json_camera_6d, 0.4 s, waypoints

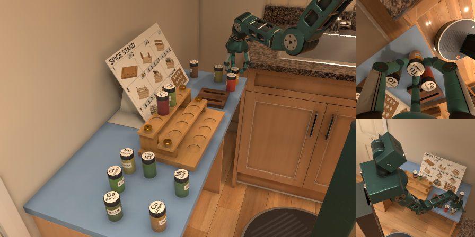R 256 -222 1365, 3 82 57, 11 57 -82, 39, tips 0 -27 153, 24 14 153, -25 14 153. Base. Camera 680, -3 -82 -57
{"arm": {"position": [0.256, -0.222, 1.365], "rotation": [0.993, -0.088, 0.077, 0.113, 0.567, -0.816], "gripper": 0.039, "thumb": [0.000, -0.027, 0.153], "index": [0.024, 0.014, 0.153], "middle": [-0.025, 0.014, 0.153]}, "base": [0.000, 0.000, 0.000]}

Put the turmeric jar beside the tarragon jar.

{"arm": {"position": [0.254, -0.263, 1.337], "rotation": [0.992, -0.096, 0.078, 0.119, 0.565, -0.817], "gripper": 0.022, "thumb": [0.000, -0.020, 0.150], "index": [0.013, 0.007, 0.149], "middle": [-0.014, 0.008, 0.149]}, "base": [-0.001, 0.000, 0.000]}
